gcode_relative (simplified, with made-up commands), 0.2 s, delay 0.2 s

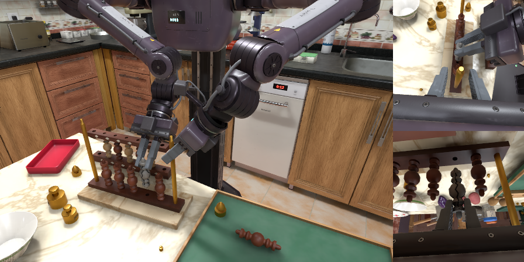R 522 39 136, 71 1 -71, -1 100 0, 18. L 526 123 191, 0 -67 -74, -100 -1 0, 36. Base. Camera 948 348 512, -82 -32 -48, -36 93 -1

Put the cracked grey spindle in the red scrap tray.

T1 G91 G1 X-19.2 Y-9.0 Z29.5 A3.9 B1.7 C-3.5 S0.5
T2 G91 G1 X-0.5 Y11.2 Z5.5
